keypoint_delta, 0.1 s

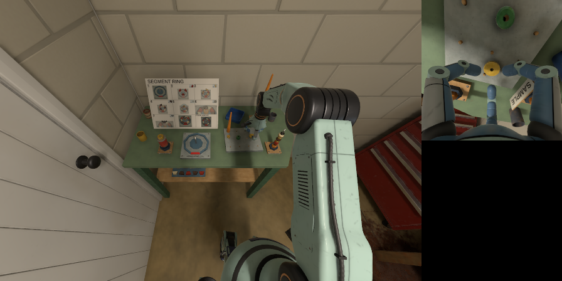R 252 666 517, -1 100 0, 16 0 99, 41, tips 0 -29 133, 25 14 132, -25 14 132. Base. Camera 713, 0 82 58, 100 0 0

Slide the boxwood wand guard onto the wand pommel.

R500519500499500496501500504t500499500i501500500m500500500
